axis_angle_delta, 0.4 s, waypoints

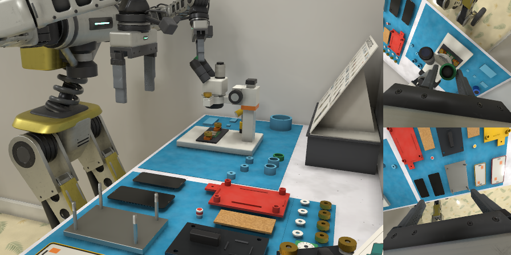R 380 -300 1037, 0 0 -100, 0 -100 0, 110. L 307 297 1024, 16 -27 -95, -39 87 -31, 43. Base. Camera 775 -1021 1211, -34 89 -30, 93 36 1

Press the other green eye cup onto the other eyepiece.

right position: 0.0 0.0 -0.1
left position: 0.1 0.8 4.3; rotation: -0.10 -0.64 0.76 0.1
base: 0.0 0.0 0.0
